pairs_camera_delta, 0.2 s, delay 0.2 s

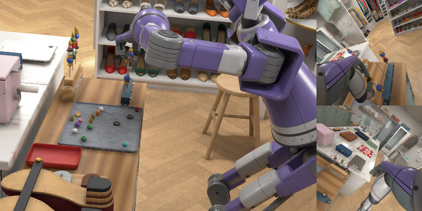R -80 -501 1960, -9 89 46, -99 -11 2, 96, tips 15 -12 123, 21 106 124, 4 106 125, -13 107 122. L -108 -154 1858, -10 87 47, 67 41 -62, 6, tips 18 -31 107, 18 -60 108, 6 -45 64, -10 -42 57. Base. Camera 879, 9 -89 -46

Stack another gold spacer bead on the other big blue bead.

L: position x=+0 y=+6 z=+3 grip=-6 thumb thumb_x=+0 thumb_y=-2 thumb_z=-2 index index_x=+1 index_y=+4 index_z=-2 middle middle_x=+0 middle_y=+0 middle_z=+0 ring ring_x=+0 ring_y=+0 ring_z=+0 | base forward=+0 left=+0 turn_left=+0.0
